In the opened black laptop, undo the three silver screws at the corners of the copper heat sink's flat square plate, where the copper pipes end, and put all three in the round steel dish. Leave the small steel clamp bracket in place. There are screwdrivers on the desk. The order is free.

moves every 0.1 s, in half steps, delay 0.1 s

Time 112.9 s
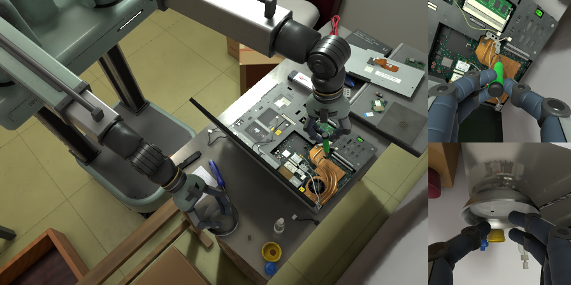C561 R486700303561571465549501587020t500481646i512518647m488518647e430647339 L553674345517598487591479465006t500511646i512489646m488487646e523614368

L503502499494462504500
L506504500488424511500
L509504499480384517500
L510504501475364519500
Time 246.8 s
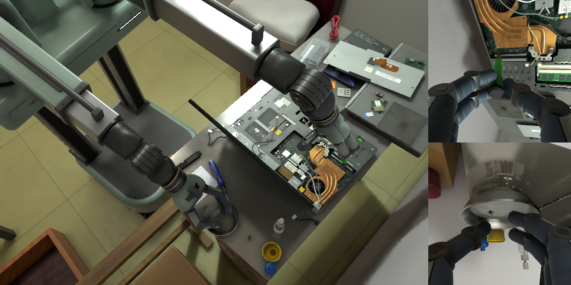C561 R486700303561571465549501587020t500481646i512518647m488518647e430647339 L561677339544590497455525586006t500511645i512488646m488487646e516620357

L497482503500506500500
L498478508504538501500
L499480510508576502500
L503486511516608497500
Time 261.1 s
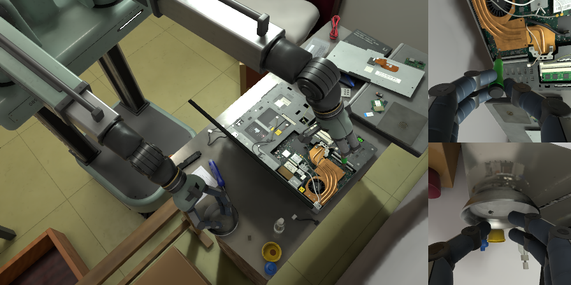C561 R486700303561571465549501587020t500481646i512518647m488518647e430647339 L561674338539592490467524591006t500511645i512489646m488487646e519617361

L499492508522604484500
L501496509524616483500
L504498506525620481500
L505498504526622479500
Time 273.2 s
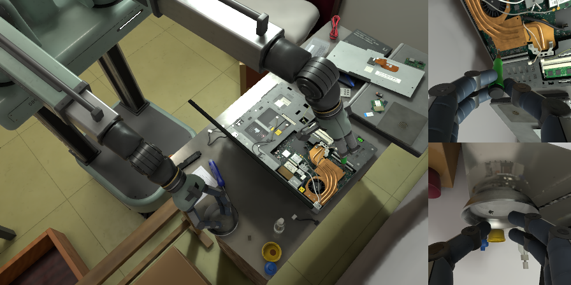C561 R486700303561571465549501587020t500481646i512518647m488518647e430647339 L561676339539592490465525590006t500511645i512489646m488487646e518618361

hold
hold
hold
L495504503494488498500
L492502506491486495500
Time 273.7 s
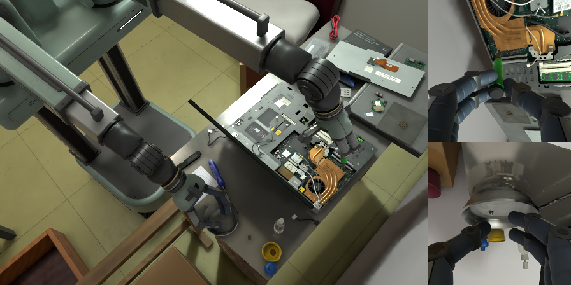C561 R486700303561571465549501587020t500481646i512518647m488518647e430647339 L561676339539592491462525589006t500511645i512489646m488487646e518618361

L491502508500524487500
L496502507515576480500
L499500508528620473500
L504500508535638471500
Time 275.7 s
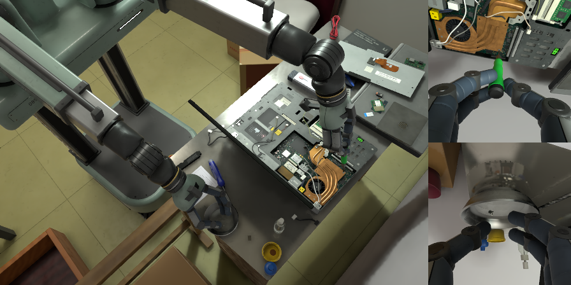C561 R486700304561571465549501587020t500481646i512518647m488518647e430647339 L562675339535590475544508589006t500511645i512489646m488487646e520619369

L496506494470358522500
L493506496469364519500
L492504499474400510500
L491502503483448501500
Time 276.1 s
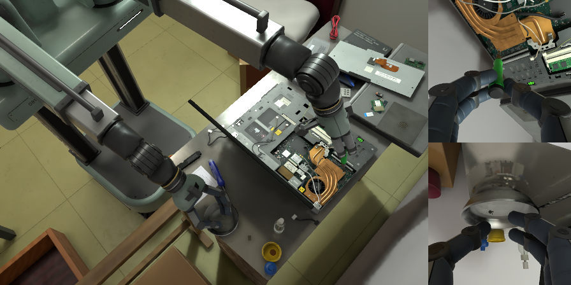C561 R486700303561571465549501587020t500481646i512518647m488518647e430647339 L561676339539591489468525592006t500511645i512489646m488487646e518618361

L494502506502522488500
L497502510517582478500
L501500509528622471500
L504500508533640469500
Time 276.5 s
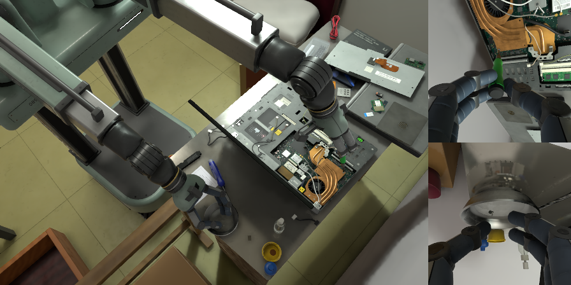C561 R486700303561571465549501587020t500481646i512518647m488518647e430647339 L560676340543589484482525595006t500511645i512489646m488487646e515620367

L506498506537644470500
L507498504537646470500
L508498502538646468500
L508498501538646468500
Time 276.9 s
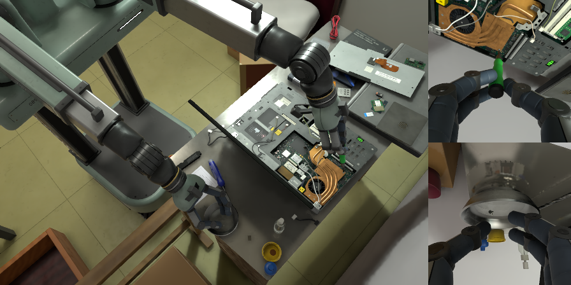C561 R486700303561571465549501587020t500481646i512518647m488518647e430647339 L561676340538587468560503580006t500511645i512489646m488487646e519621375

L508496496539646471500
L508496494536638474500
L509498492525588487500
L508502494510526501500
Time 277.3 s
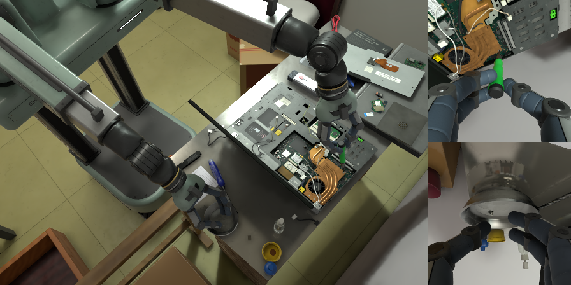C561 R486700303561571465549501587020t500481646i512518647m488518647e430647339 L562675339523590462597480511006t500511645i512489646m488487646e528619376

L506504494496458513500
L504504495484410522500
L499506496477382524500
L496506499475368526500
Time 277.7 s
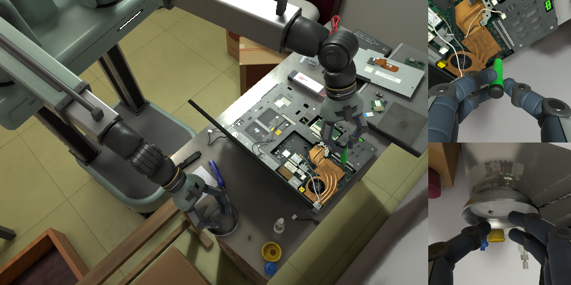C561 R486700304561571465549501587020t500481646i512518647m488518647e430647339 L563675339524591465594487531006t500511645i512489646m488487646e527619374

L494506498474366523500
L494506498472364522500
L495506496472364521500
L496506494472364521500
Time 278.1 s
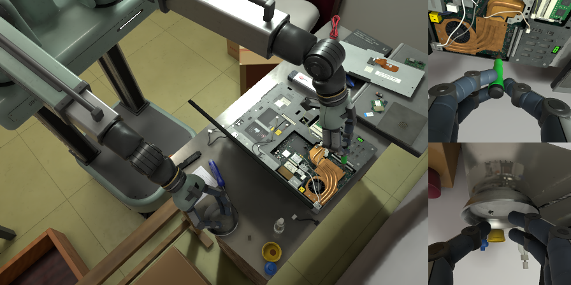C561 R486700303561571465549501587020t500481646i512518647m488518647e430647339 L562675339535590474548507587006t500511645i512489646m488487646e521619369

L494506494472364521500
L496506494473372519500
L496506494479406512500
L499506497489446507500
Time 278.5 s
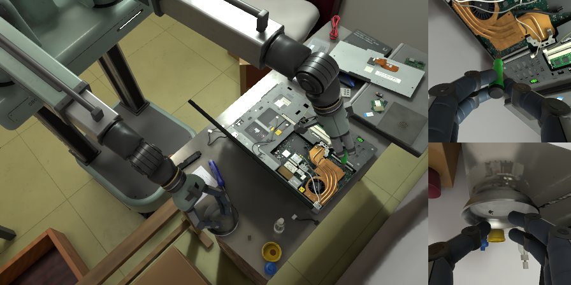C561 R486700303561571465549501587020t500481646i512518647m488518647e430647339 L561675339539591488476523594006t500511645i512489646m488487646e519618362

hold
hold
hold
hold
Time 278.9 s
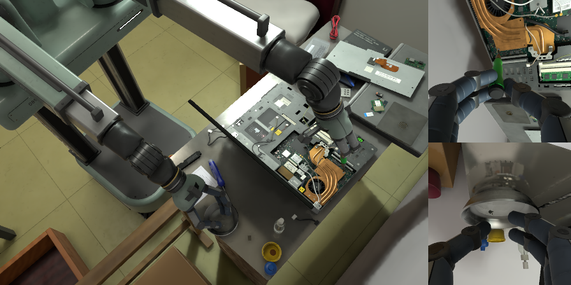C561 R486700303561571465549501587020t500481646i512518647m488518647e430647339 L561676339539592491462525589006t500511645i512489646m488487646e519618360

L497504501494488498500
L492502506491486495500
L491502508500524487500
L495502509513576479500
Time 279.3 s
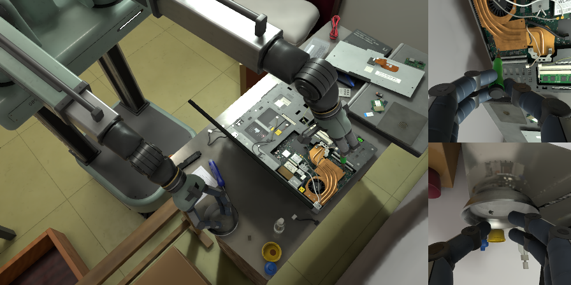C561 R486700303561571465549501587020t500481646i512518647m488518647e430647339 L560676339541591489461528588006t500511646i512489646m488487646e516619362

L499500508528620473500
L504500508533638471500
L507498504537644470500
L508498502537646470500
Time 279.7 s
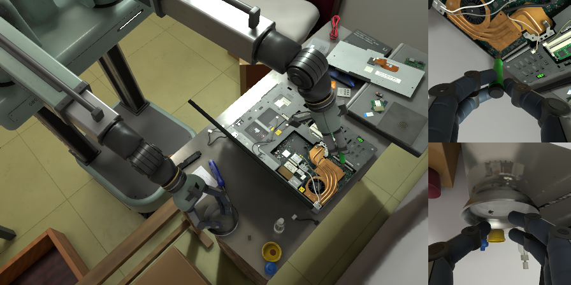C561 R486700303561571465549501587020t500481646i512518647m488518647e430647339 L560676340541587474532513594006t500511645i512489646m488487646e516621371

L508498501538646468500
L508498501538646468500
L509496499537646470500
L508496494536638474500
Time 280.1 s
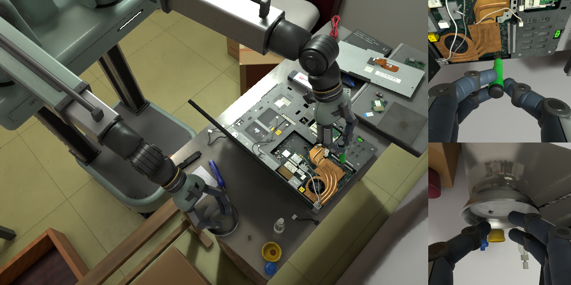C561 R486700303561571465549501587020t500481646i512518647m488518647e430647339 L561676340529588463591487540006t500511645i512489646m488487646e523620377

L509498492525590487500
L509502492510526501500
L506504496495456515500
L503504497484406522500
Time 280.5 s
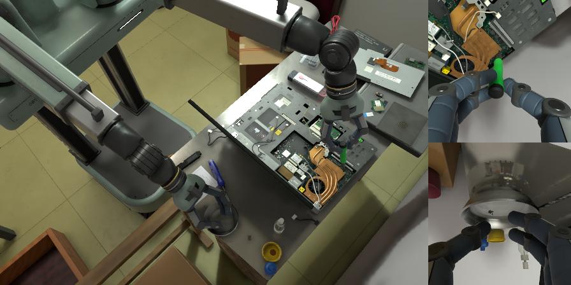C561 R486700303561571465549501587020t500481646i512518647m488518647e430647339 L563675339520591463598482510006t500511645i512489646m488487646e530618375

L499506497477376526500
L497506497473364525500
L494506498471360524500
L493506496472358522500
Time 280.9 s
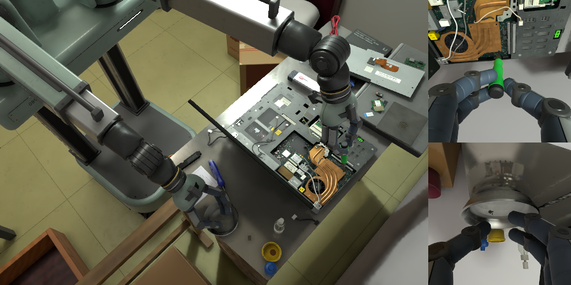C561 R486700304561571465549501587020t500481646i512518647m488518647e430647339 L562675339532590470569500573006t500511645i512489646m488487646e523619372

L493506496472358522500i500510496m500513495
L494506494472358522500
L495506496470358522500
L493506496469364519500
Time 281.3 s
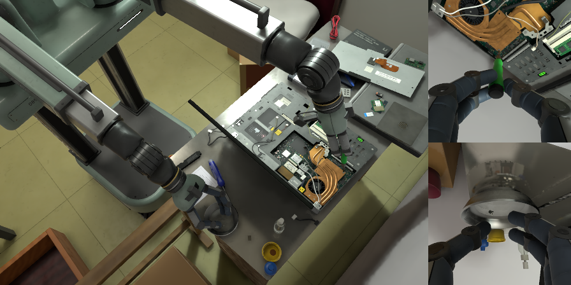C561 R486700303561571465549501587020t500481646i512518647m488518647e430647339 L561675339538591484496519598006t500511645i512489646m488487646e519619364

L492504499474400510500
L491502503483448501500
L494502506502522488500
L497502510517582478500
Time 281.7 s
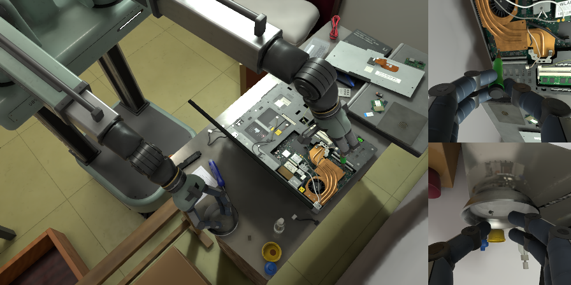C561 R486700303561571465549501587020t500481646i512518647m488518647e430647339 L560676339541591489460529587006t500511645i512489646m488487646e516619362

L501500509528622471500
L504500508533638469500
L506498506537644470500
L507498504537646470500
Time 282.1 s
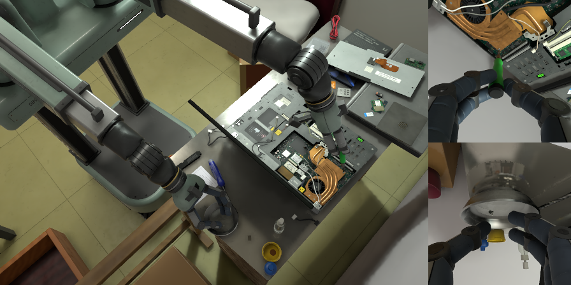C561 R486700303561571465549501587020t500481646i512518647m488518647e430647339 L560676340541587474532513594006t500511645i512489646m488487646e516621371

L508498501537646470500
L509498499537646470500
L508496496539646471500
L508496494536638474500
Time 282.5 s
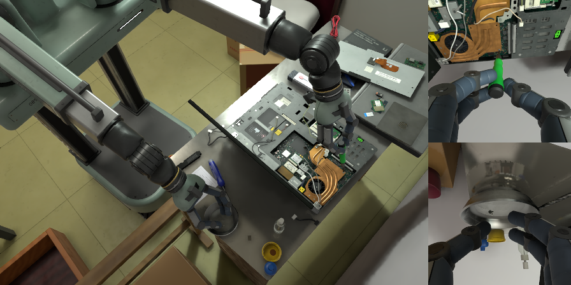C561 R486700303561571465549501587020t500481646i512518647m488518647e430647339 L561676340529588463591487540006t500511645i512489646m488487646e524620377

L508500494524590485500
L508502494511528499500
L506504496496458513500
L504504495486408523500
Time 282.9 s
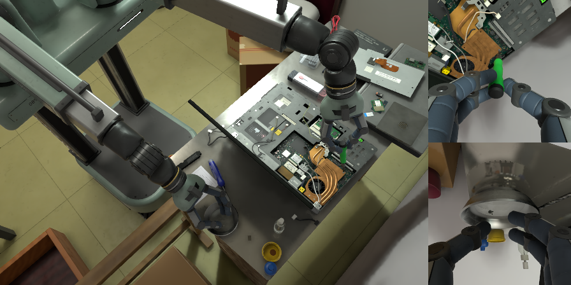C561 R486700304561571465549501587020t500481646i512518647m488518647e430647339 L562675339521591463598481509006t500511645i512489646m488487646e529618375

L499506496477380524500
L497506497473368525500
L494506498472366522500
L494506498472366522500
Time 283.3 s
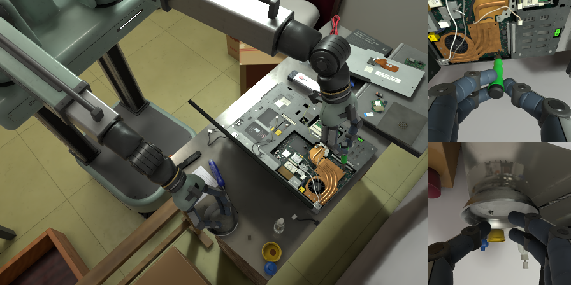C561 R486700304561571465549501587020t500481646i512518647m488518647e430647339 L562675339531590469571499571006t500511645i512489646m488487646e523619372

L495506496474364521500
L496506494474364521500
L494506494472364521500
L496506494473372519500
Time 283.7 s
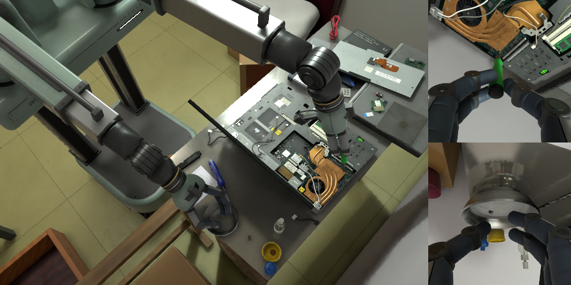C561 R486700303561571465549501587020t500481646i512518647m488518647e430647339 L562675339538591483502517598006t500511645i512489646m488487646e519619365

L497506495479406512500
L499506497487446506500
L501506498495478503500
hold
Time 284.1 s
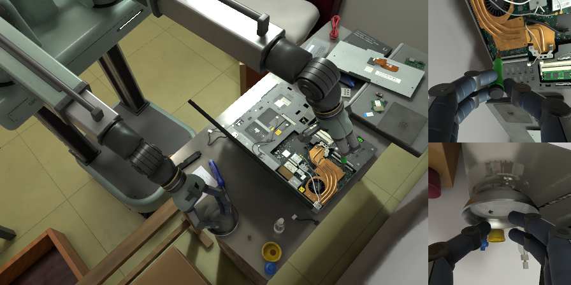C561 R486700303561571465549501587020t500481646i512518647m488518647e430647339 L561675339539592491462525589006t500511645i512489646m488487646e519618361

hold
hold
L495504503494488498500
L492502506491486495500
L491502508500524487500
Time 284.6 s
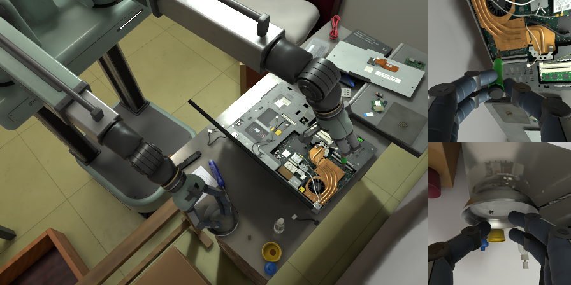C561 R486700303561571465549501587020t500481646i512518647m488518647e430647339 L561676339539592490460526588006t500511645i512489646m488487646e518618361

L496502507515576480500
L499500508528620473500
L504500508535638469500
L506500506535644469500
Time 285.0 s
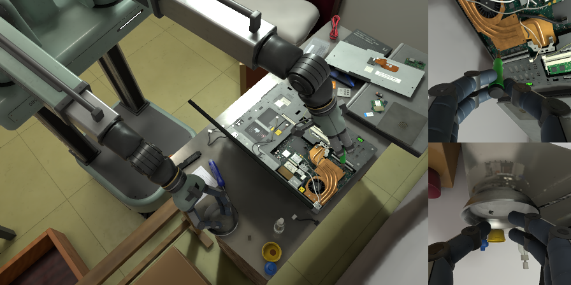C561 R486700303561571465549501587020t500481646i512518647m488518647e430647339 L560676340543588480502521598006t500511645i512489646m488487646e515620369

L507498504537646470500
L508498502537646470500
L508498501538646468500
L509496497537646470500
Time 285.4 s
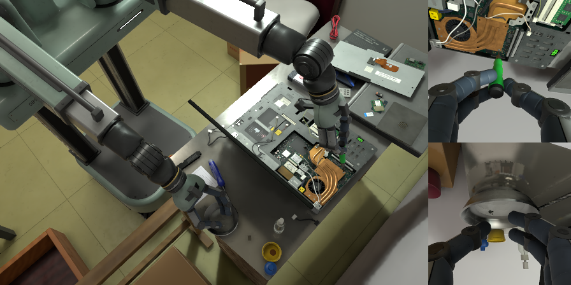C561 R486700303561571465549501587020t500481646i512518647m488518647e430647339 L561676340534587466575496566006t500511645i512489646m488487646e521620376

L508496494536638474500
L509498492525588487500
L509502492510526501500
L506504494495456515500
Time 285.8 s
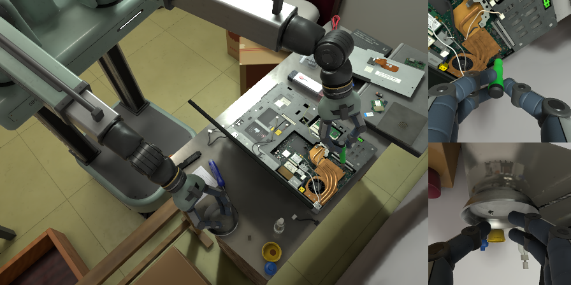C561 R486700303561571465549501587020t500481646i512518647m488518647e430647339 L562675339520590463598479503006t500511645i512489646m488487646e529618376

L504506495484406522500
L499506497477376524500
L496506499473364525500
L494508498471360524500
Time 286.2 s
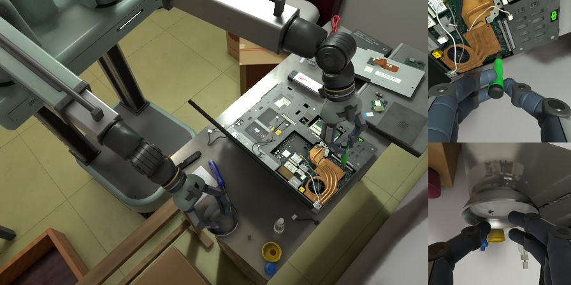C561 R486700304561571465549501587020t500481646i512518647m488518647e430647339 L563675339527590467586492550006t500511645i512489646m488487646e525619373

L493506496472358522500
L493506496472358522500
L494506494472358522500
L496506494470358522500
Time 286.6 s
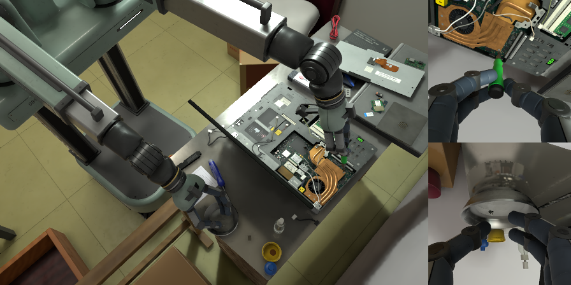C561 R486700304561571465549501587020t500481646i512518647m488518647e430647339 L562675339537590478525512596006t500511645i512489646m488487646e519619367

L493506496469366519500
L492504499474400510500
L491502503483448501500
L494502506502520488500
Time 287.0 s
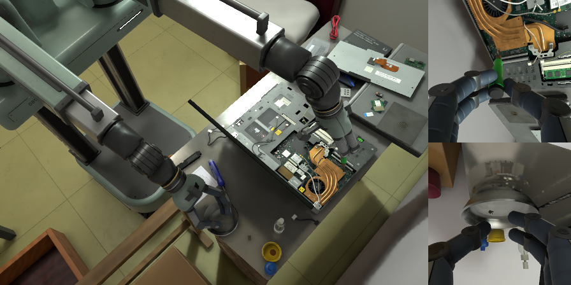C561 R486700303561571465549501587020t500481646i512518647m488518647e430647339 L561676339539591490459527587006t500511645i512489646m488487646e518618361

L497502510517582478500
L501502509528622471500
L504500508533640469500
L506500506537644470500
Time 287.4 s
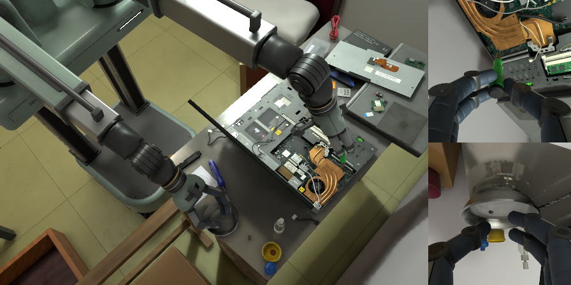C561 R486700303561571465549501587020t500481646i512518647m488518647e430647339 L560676340543588480501521598006t500511645i512489646m488487646e515620369

L507498504537646470500
L508498501537646470500
L509498499537646470500
L509498497537646470500
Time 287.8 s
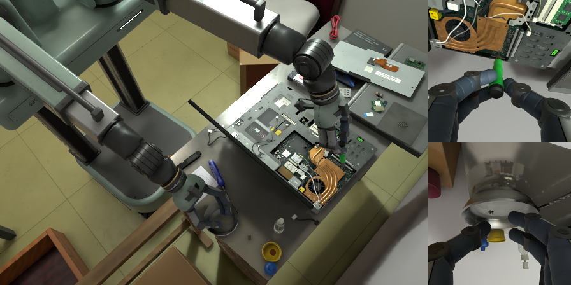C561 R486700303561571465549501587020t500481646i512518647m488518647e430647339 L561676340534587466575497566006t500511645i512489646m488487646e521620376

L508498494536638474500
L508500494526590485500
L509502492511528499500
L506504494496458513500
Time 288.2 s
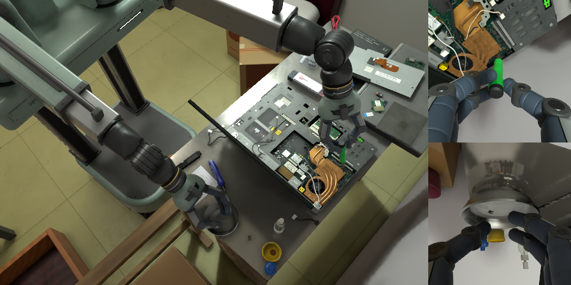C561 R486700303561571465549501587020t500481646i512518647m488518647e430647339 L562675339520590463598479503006t500511645i512489646m488487646e529619376

L504504495484408522500
L499506497479380525500
L496506499475370526500
L494508498474366523500
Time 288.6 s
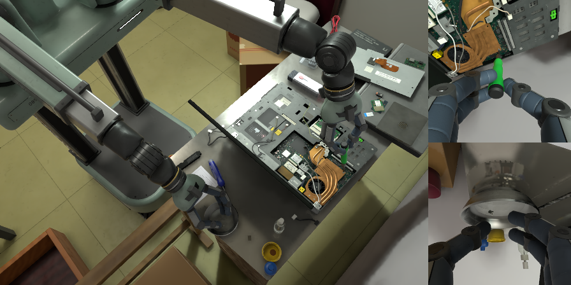C561 R486700304561571465549501587020t500481646i512518647m488518647e430647339 L563675339527590467587492548006t500511645i512489646m488487646e525619373

L495506496472364522500
L495506496472364521500
L496506494472364521500
L496506494472364521500
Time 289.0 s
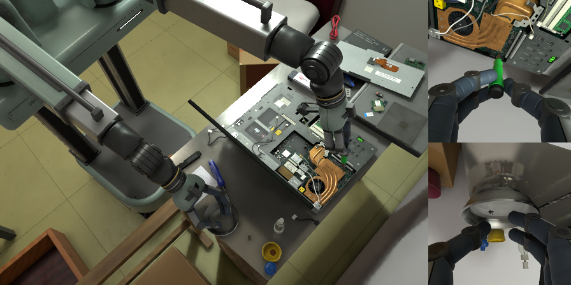C561 R486700304561571465549501587020t500481646i512518647m488518647e430647339 L562675339537590477530511595006t500511645i512489646m488487646e520619367

L496506494472372521500
L497506495481406515500
L499506497489446507500
hold
